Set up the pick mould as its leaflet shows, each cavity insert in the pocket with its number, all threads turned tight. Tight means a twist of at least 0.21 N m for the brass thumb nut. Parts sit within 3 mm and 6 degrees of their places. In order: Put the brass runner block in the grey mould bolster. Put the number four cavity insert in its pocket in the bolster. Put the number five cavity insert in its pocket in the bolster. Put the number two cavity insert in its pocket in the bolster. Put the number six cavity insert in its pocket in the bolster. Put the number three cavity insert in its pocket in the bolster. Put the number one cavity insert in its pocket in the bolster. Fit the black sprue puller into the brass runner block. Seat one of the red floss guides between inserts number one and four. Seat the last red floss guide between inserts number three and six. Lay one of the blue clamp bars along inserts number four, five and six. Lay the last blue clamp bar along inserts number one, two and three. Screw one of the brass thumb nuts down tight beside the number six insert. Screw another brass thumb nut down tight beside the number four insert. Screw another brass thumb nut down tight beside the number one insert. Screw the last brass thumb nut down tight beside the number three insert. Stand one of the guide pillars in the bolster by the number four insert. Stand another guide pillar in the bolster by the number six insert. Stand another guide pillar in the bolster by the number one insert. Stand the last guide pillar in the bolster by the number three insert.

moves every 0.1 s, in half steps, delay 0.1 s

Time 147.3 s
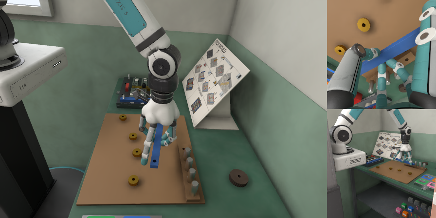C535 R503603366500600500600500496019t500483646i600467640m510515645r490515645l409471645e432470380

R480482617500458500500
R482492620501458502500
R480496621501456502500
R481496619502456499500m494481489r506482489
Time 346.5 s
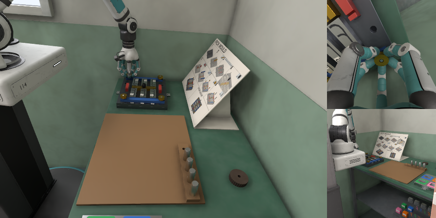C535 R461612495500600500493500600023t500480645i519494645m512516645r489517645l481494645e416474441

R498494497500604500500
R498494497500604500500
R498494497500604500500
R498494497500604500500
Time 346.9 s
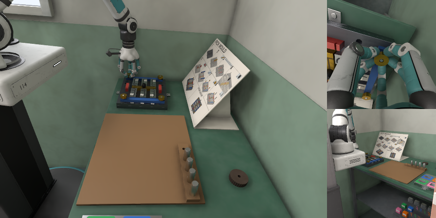C535 R461612495500600500565500576023t500480645i519494645m512516645r489517645l481494645e416474441

R498494497500600500500
R498494497500586500500
R498494497500564500500i476506485r512479485l523508485
R498494497500534500500
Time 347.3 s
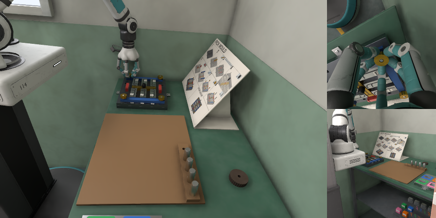C535 R461612495500600500599500514023t500480645i519494645m512515645r489516645l481494645e416474441

hold
hold
R498494497500498500500t500516491i479506487m486483487r510481487l521507487
R498494497500496500500t500507496i490503495m493492495r505491495l510503495
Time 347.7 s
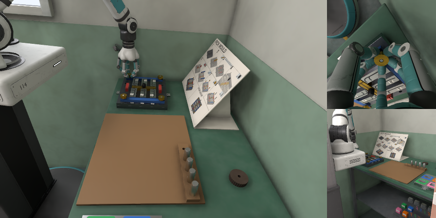C535 R461612495500600500600500498023t500480645i519494645m512515645r489516645l481494645e416474441

R498494497500492500500t500499500i499500500m500499500r501500500l500500501
R498494497500484500500i501500500m501500500r500501500l499500500
R498496497500464500500m500500499
R497498500500442500500t500500499i500500499m500500499r500500499l499500499
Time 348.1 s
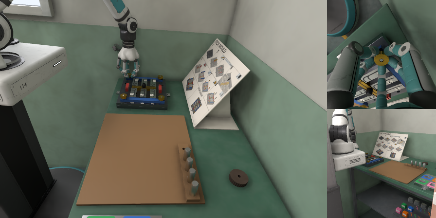C535 R461612495500600500600500505027t500478646i521494646m513517646r488518646l480493646e416474441

R497498500500420500500t500498499i500499499m501501499r499501499l498500499
R499498498500404500500
R499498498500396500500r499501500
R499498498500396500500t500500501
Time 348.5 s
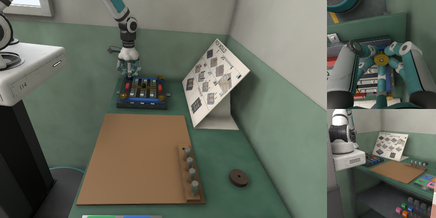C535 R461612495500600500582500557030t500477645i522493645m514518645r488519645l478493645e416474441

R496498498502396499500
R496498498502396499500
R499496498500396500500
R499496498500396500500
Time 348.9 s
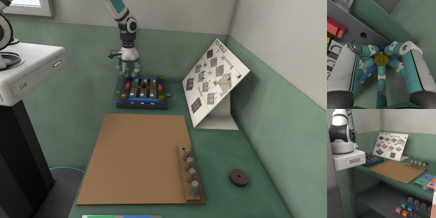C535 R461612495500600500517500598030t500477646i522493645m514518645r487519645l478493645e416474441

R499498498500396500500
R499498498500396500500t500498500i502499501m501502501r499501501l498499501
R499498498500394500500r498502501
R499498498500394500500t500498500i503499501m501502501r498502501l498499501
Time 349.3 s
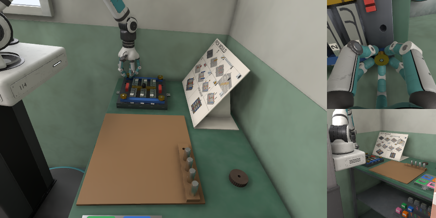C535 R461611495499600500443500582031t500476646i522493645m514519645r487519645l478493645e416474441

R497498500502396499500t500498501m501502501l498499501
R496498498502396499500r499501501
R498498497500396500500i501500501
R499498498500396500500
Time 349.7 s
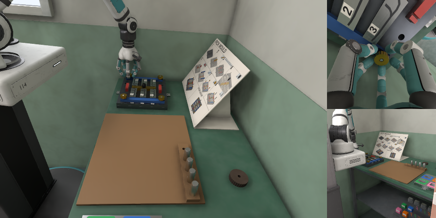C535 R461612495500600500401500517036t500474646i525492646m515521646r485521646l475492646e416474441

R499498498500402500500
R499498498500416500500
R499498498500436500500
R499498498502466499500
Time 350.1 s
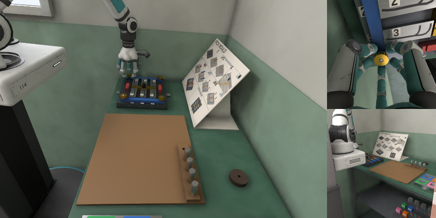C535 R461612495500600500415499448037t500473647i525492647m515521646r485522647l475492646e416474442

hold
hold
Rt500501500i499500500r500499500
R496498498500504500500t500504500i495501500m498497500r502496500l504501500
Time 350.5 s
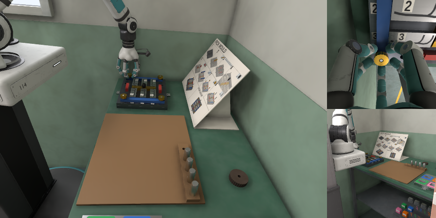C535 R461612495500600500423500436037t500473647i525492647m515521646r485522647l475492646e416474441

R496496498500508500500t500505500m497496500r503496500
R498496497500516500500t500505500i494502500r503496500l505502500
R499498498500534500500t500501499i498501499m499499499r501498499l502501499
R499498498500556500500t500506497i491503496m495494496r505493496l508503496
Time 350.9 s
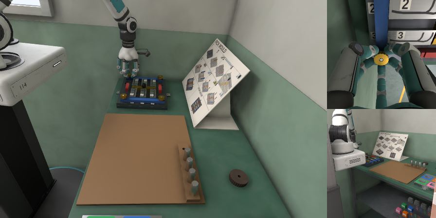C535 R461611495500600500419500441029t500478647i521493647m513518647r487518647l478493647e416474441

R499498498500580500500t500512494i484505491m491487492r510486491l516505492
R498498497500596500500t500512494i484506490m490487491r510486491l516504491
R498496497500602500500t500513493i482507489m489486490r511484489l518504490
R499496498500604500500t500515492i480508487m487484488r512482487l521504488
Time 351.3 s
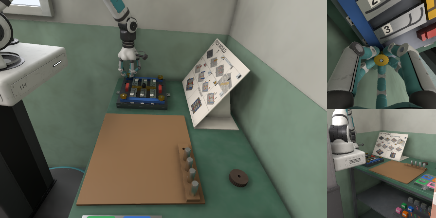C535 R461612495500600500400500493024t500480646i518493646m512516645r488517646l480495646e416474441

R499496498500606500500r513482487l522504487
R499496498500606500500
R499496498500604500500
R499496498500604500500
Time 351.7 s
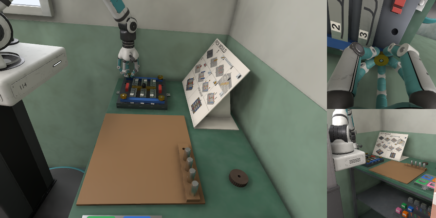C535 R461612495500600500424500565024t500480645i518494646m512516645r488516646l481495645e416474441

R499496498500604500500t500514492l521503488
R499496498500604500500
R498496497500604500500
R498496497500604500500m486485489
